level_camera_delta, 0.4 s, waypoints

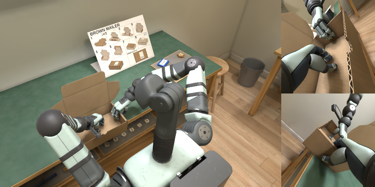R -100 920 768, -16 98 -14, -81 -21 -54, 10, tips 13 28 104, 18 51 105, 4 51 105, -11 52 103. L -197 935 717, 8 99 15, -37 17 -92, 20, tips 16 -21 105, 18 -53 105, 4 -53 105, -11 -53 102. Base. Camera 1753, 1 70 72, 100 -1 0

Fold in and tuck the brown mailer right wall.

R507421511500508508499t499502501i500501501m500497501r500495500 L483501520500500501506t493506501i500499500m500500500r500500500 B500500500
